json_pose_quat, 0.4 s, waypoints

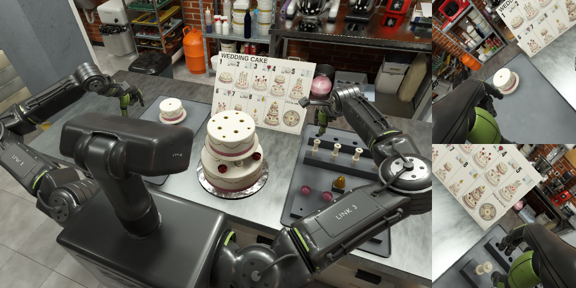R 619 -271 188, 1 -1 -100, 96 27 0, 35, tips 15 22 124, 23 72 125, 6 71 125, -10 40 66, -21 39 60. L 439 353 245, -1 0 -100, -100 0 1, 57, tips 15 2 124, 15 -96 126, 6 -44 74, -10 -40 66, -22 -39 59. Base. Camera -148 -251 826, 64 32 -70, 38 -92 -7
{"right": {"position": [0.619, -0.271, 0.188], "rotation": [0.004, 0.604, 0.797, -0.001], "gripper": 0.035, "thumb": [0.015, 0.022, 0.124], "index": [0.023, 0.072, 0.125], "middle": [0.006, 0.071, 0.125], "ring": [-0.010, 0.040, 0.066], "little": [-0.021, 0.039, 0.060]}, "left": {"position": [0.439, 0.353, 0.245], "rotation": [0.004, 0.708, -0.706, -0.001], "gripper": 0.057, "thumb": [0.015, 0.002, 0.124], "index": [0.015, -0.096, 0.126], "middle": [0.006, -0.044, 0.074], "ring": [-0.010, -0.040, 0.066], "little": [-0.022, -0.039, 0.059]}, "base": [0.000, 0.000, 0.000]}

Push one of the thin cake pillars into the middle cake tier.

{"right": {"position": [0.620, -0.273, 0.136], "rotation": [0.005, 0.604, 0.797, 0.000], "little": [-0.021, 0.039, 0.059]}, "left": {"thumb": [0.016, 0.002, 0.124], "little": [-0.021, -0.039, 0.059]}}
